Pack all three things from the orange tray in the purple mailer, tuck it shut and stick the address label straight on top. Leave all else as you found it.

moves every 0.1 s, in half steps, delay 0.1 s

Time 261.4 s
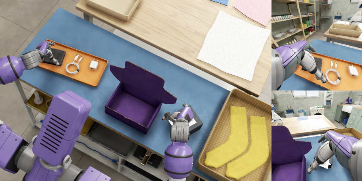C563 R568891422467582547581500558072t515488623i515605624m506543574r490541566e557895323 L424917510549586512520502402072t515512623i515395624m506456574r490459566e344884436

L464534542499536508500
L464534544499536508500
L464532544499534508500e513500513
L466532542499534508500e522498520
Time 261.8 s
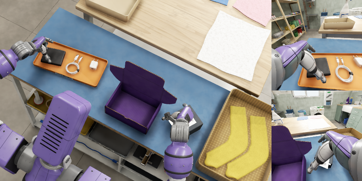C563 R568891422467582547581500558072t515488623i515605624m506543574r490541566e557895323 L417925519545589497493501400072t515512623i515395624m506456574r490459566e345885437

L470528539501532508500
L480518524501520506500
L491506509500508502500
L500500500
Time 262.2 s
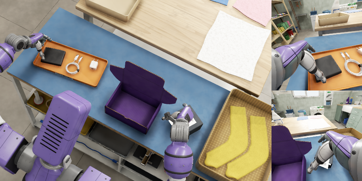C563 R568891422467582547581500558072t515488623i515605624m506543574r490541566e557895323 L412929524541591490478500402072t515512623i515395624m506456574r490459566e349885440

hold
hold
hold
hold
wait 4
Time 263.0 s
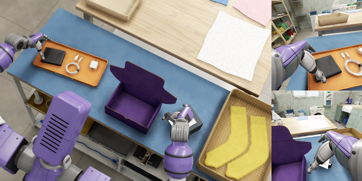C563 R568891422467582547581500558072t515488623i515605624m506543574r490541566e557895323 L412929524541591491478500402072t515512623i515395624m506456574r490459566e349885440

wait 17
L514522497
L525544493
L527550493
L521544494500498500500
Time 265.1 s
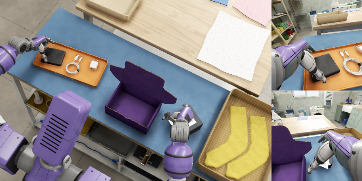C563 R568891422467582546581500558072t515488623i515605624m506543574r490541566e557895323 L417937523541591491478500402072t515512623i515395624m506456574r490459566e350887441

L517538494
L514532497
L508518499
L502506500
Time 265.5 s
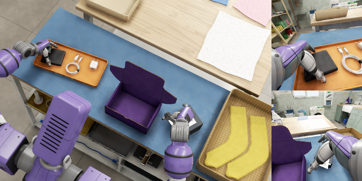C563 R568891422467582547581500558072t515488623i515605624m506543574r490541566e557895323 L419942522541591491479500402072t515512623i515395624m506456574r490459566e351889442

L500500500
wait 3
Lt500497501i500508502
Lt500495502i500511502
hold
Lt500499500i500502500
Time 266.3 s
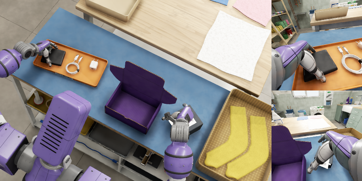C563 R568891422467582547581500558072t515488623i515605624m506543574r490541566e557895323 L419943522541591491479500402065t515510624i515403625m506456574r490459566e351889442

Lt500491502i500509501m500500499r500500499
Lt500481504i501518502m500500497r500500497
L500494500t500474504i501525501
L500466500m500500497r500500497
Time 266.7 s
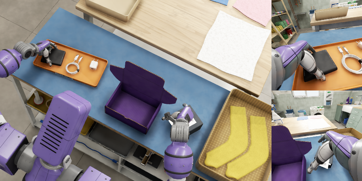C563 R568891422467582547581500558072t515488623i515605624m506543574r490541566e557895323 L419942522541591491479500402061t515507625i515405626m506456572r490459564e351889442

L504438498i501525500m500500497r500500497
L518426484500502500500t501477503m500500497
L537434468500504500500m500500497r500500497e496474496
L555452452500506500500
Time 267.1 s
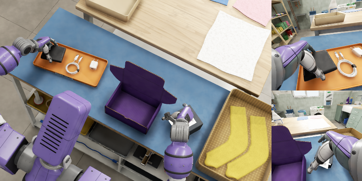C563 R568891422467582547581500558072t515488623i515605624m506543574r490541566e557895323 L424927518541591491477500403060t515506625i515406626m506456568r490459560e350884441

L568472438500506500500m500500497r500499497
L577482431500506500500
L577482431500506500500m500500497r500499498
L577484431498508500500
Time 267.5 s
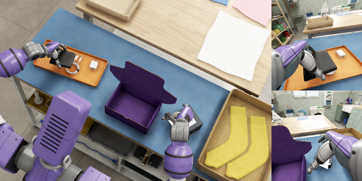C563 R568891422467582546581500558072t515488623i515605624m506543574r490541566e557895322 L439923505541591489474501404060t515506625i515406625m506456565r490458557e351882442

L577484429498508500500e524484516
L579484429500508500500m500499499r500499499e530482517
L575484432500506500500e532482519
L575484434500506500500
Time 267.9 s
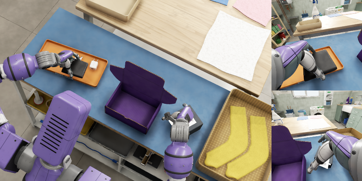C563 R568891422467582547581500558072t515488623i515605624m506543574r490541566e557895323 L455920490540591487469500405060t515506625i515406626m506455563r490457556e357879445

L575484434498506500500
L579484429498508498500
L577484431500508498500
L577484433500506500500
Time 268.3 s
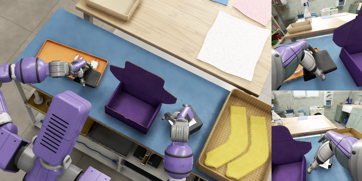C563 R568891422467582546581500558072t515488623i515605624m506543574r490541566e557896323 L474916473540591485464500407060t515506625i515406625m506455563r490457556e368876450

L581486433500506500500e577478520
L584488437500506500500e580474516
L586492443500506500500
L589496450500506500500
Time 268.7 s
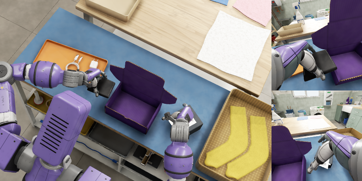C563 R568891421467582546581500558072t515488623i515605624m506543574r490541566e557895323 L489914462538591483460500408060t515506625i515406625m506455563r490457556e385872453

L594496454500506498500
L596498456500506500500
L594500458500506500500e599488489
L594500458
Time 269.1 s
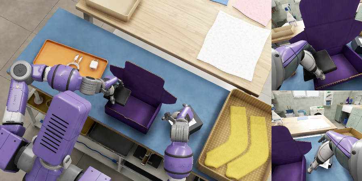C563 R568891422467582546581500558072t515488623i515605624m506543574r490541566e557895323 L510914452537591481456499410060t515506625i515406625m506455563r490457556e406870453

L596498458500504498500
L594500458500506498500
L588500460502506500500
L554498476
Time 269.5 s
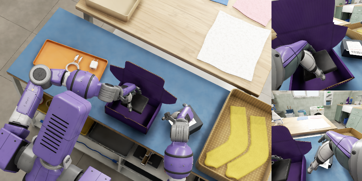C563 R568891422467582546581500558072t515488623i515605624m506543574r490541566e557895323 L530914443537591480453499412060t515506625i515406625m506455563r490457556e427870448

L517498492
hold
L498500502500500498500
L500500500
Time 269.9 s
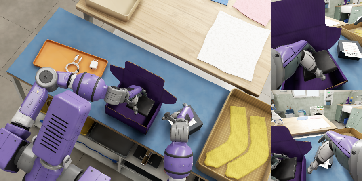C563 R568891422467582547581500558072t515488623i515605624m506543574r490541566e557895323 L533914442537591480452500412060t515506625i515406625m506455563r490457556e429870447

hold
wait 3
Lt502478503i501525500
hold
hold
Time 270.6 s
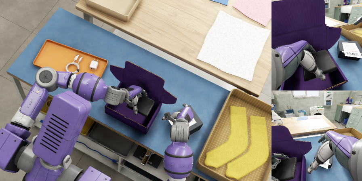C563 R568891422467582547581500558072t515488623i515605624m506543574r490541566e557895323 L533914442537591480452500412060t515506625i515406625m506455563r490457556e429870447

hold
hold
L500534500
L500568498t500478503
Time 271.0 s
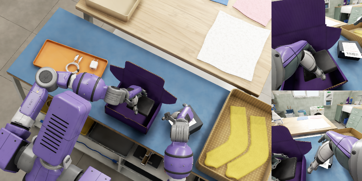C563 R568891421467582547581500558072t515488623i515605624m506543574r490541566e557895323 L532916442537591480452500412060t516506625i514406625m506455563r490457556e429872447

L502584498
L502582498500502500500
L500576498
L500572498t499478503
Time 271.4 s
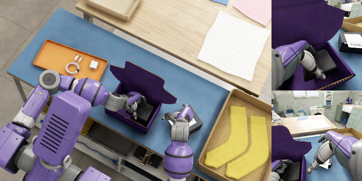C563 R568891422467582547581500558072t515488623i515605624m506543574r490541566e557895323 L533934441537591480452500412061t516506625i514406625m506455563r490457556e430881448

L500556498
L500534498
L500516500
hold
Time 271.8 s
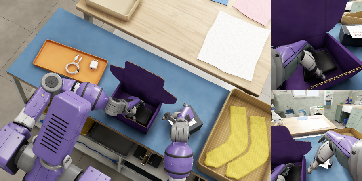C563 R568891422467582547581500558072t515488623i515605624m506543574r490541566e557895323 L533942441537591480452500412061t515506625i514406625m506455563r490457556e430886448

hold
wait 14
Lt499479503i502526501
hold
hold
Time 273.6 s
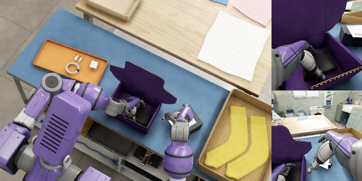C563 R568891422467582547581500558072t515488623i515605624m506543574r490541566e557895323 L533942441537591480452500412061t515507625i515406626m506455563r490457556e430886448

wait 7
Lt500486503i501516501
Lt500497501i500504501
Lt501500500i500499500
Lt500499500i500499500
Lt500501500i500499500
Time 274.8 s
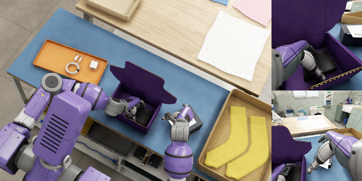C563 R568891422467582547581500558072t515488623i515605624m506543574r490541566e557895323 L533942441537591480452500412065t515509624i515404626m506455563r490457556e430886448

Li500499501
Lt500502500i500493499m500501503r500501502
Li500492498m500500506r500501505
Lt500501500i500493498m500500506r500501505
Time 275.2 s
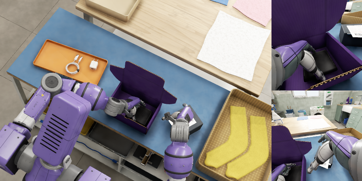C563 R568891422467582547581500558072t515488623i515605624m506543574r490541566e557895323 L533942441537591480452500412070t515512623i515397625m506456566r490458558e430886448

Li500497499m500500506r500501506
Lm500501505r500501505
Lm500501504r500501504
Lt501501500
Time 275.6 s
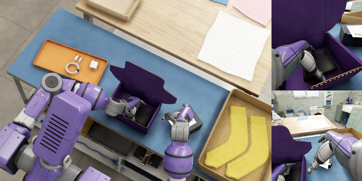C563 R568891422467582547581500558072t515488623i515605624m506543574r490541566e557895323 L533942441537591480452500412071t514512623i515394624m506457573r490460565e430886448

hold
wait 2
L500488500
L500448500e494462501
L498410500
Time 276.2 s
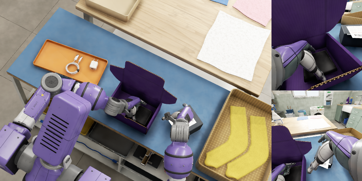C563 R568891422467582546581500558072t515488623i515605624m506543574r490541566e557895323 L533938441537591480452500412072t515513623i515394624m506457574r490460566e430883448

L498392500
L486404499500496500500
L454428503500488498500
L422454504500480498500
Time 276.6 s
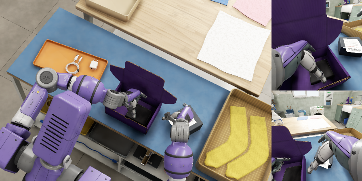C563 R568891421466582547581500558072t515488623i515605624m506543574r490541566e557895323 L528918441539590481455501411072t515513623i515394624m506457574r490460566e425872449

L404480504500476496500
L398498505500472496500
L394506505500472498500e425488514
L392506503500472498500
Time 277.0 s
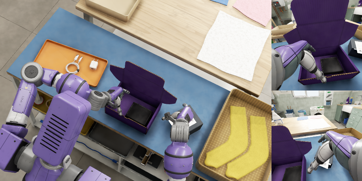C563 R568891422466582547581500558072t515488623i515605624m506543574r490541566e557895323 L507916443545589490474502404072t515513623i515394624m506457574r490460566e409869452

L394504503500470496500
L394506507500470496500
L393508513500470498500
L398510525500470498500e421504498
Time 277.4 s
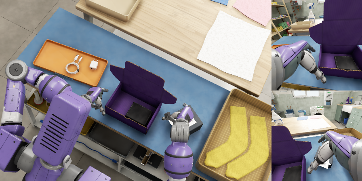C563 R568891422466582547581500558072t515488623i515605624m506543574r490541566e557895323 L484916445549587500495503400072t515513623i515394624m506457574r490460566e393869454

L410514544500470496500e421510494
L418518561500468496500e423518492
L431522572500470498500
L440522581502472498500
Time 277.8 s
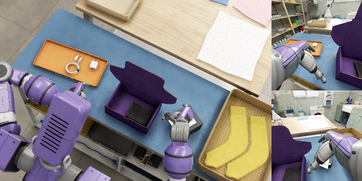C563 R568891422466582547581500558072t515488623i515605624m506543574r490541566e557895323 L467919457550586511518502402072t515513623i515394624m506457574r490460566e377873452

L443524587500472496500
L443524585500472496500
L443524585502470496500e456514487
L443522585502470496500
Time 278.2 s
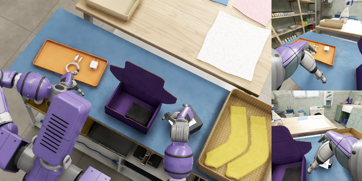C563 R568891422467582547581500558072t515488623i515605624m506543574r490541566e557895323 L454925476550584522538501408072t515513623i515394624m506457574r490460566e366878449

L444520582502472496500
L443522585502472496500
L443522585502472496500
L452520574500476496500
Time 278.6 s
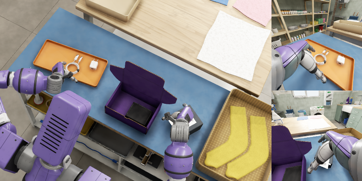C563 R568891422467582547581500558072t515488623i515605624m506543574r490541566e557895322 L442929494547582532556500417072t515513623i515394624m506457574r490460566e360881447

L472510541500486498500
L491502513502494500500
L500500500
hold
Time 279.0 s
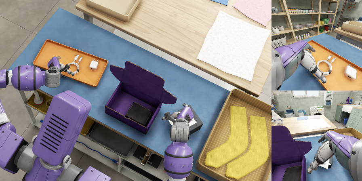C563 R568891421467582547581500558072t515488623i515605624m506543574r490541566e557895322 L438930500545582535562500421072t515513623i515394624m506457574r490460566e359882446

hold
hold
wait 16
L511520511500502500500t500496501i500503501
L522540520500504500500t500494502i500505502
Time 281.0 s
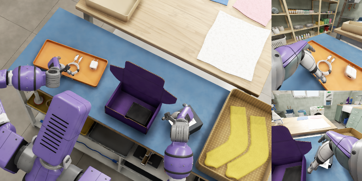C563 R568891421467582547581500558072t515488623i515605624m506543574r490541566e557895322 L439932500545582535561500421071t515512623i515395624m506457574r490460566e360883447

L524546520t500494501
L520538516t500495501i500505501e523506512
L518532514t500494501i500504501
L515526512t499500500i500499499
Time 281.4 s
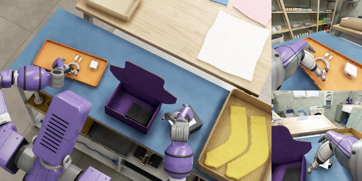C563 R568891422467582546581500558072t515488623i515605624m506543574r490541566e557895323 L443940504546582535560500420061t515506624i515403626m506457574r490460566e366885450

L509516505t500499501i500499500
Lt500490502i500508501m500500498r500500498
L500500500t500480503i500517502m500500497r500500497
Lt500480502i500518502m500500497r500500497
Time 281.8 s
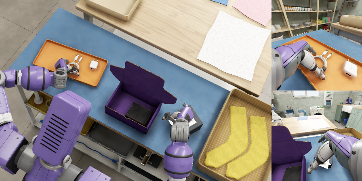C563 R568891422467582547581500558072t515488623i515605624m506543574r490541566e557895323 L445943505546582535560500420051t516499626i515409628m506457573r490460564e368886450

Lt500486500m500500497r500500497
Lm500500497r500500497
Lt500486500i501513500m500500497
Lt499487500i501511500m500500497r500499497
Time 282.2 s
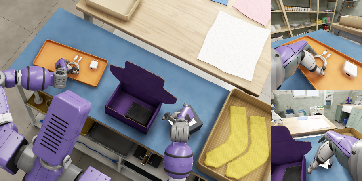C563 R568891422467582547581500558072t515488623i515605624m506543574r490541566e557895323 L445943505546582535560500420045t516495627i515414628m506457569r490460561e368886450

L500498500500502500500m500500497
L500470500500504500500t499488500i500509500m500500497r500499497
L502438498500506500500i500510500m500500497r500499498
L508424481500512500500t501488500m500499498
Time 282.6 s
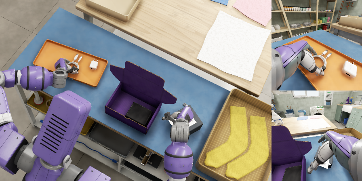C563 R568891422467582546581500558072t515488623i515605624m506543574r490541566e557895323 L445938505547582534559500419044t515494627i515414628m506457565r490458557e366884450

L514432460500516500500r500499499
L523448437500522500500
L532462418498528500500e485480492
L535470410500530500500e489484493
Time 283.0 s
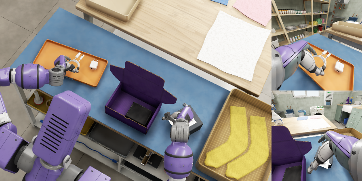C563 R568891422467582547581500558072t515488623i515605624m506543574r490541566e557895323 L449925495551582527547500412044t515494626i515414628m506456563r490457556e362879448

L535474410500530500500e496486496
L537476410498530500500e500486496
L536476408498530500500e508486501
L536476408500530500500e512486503
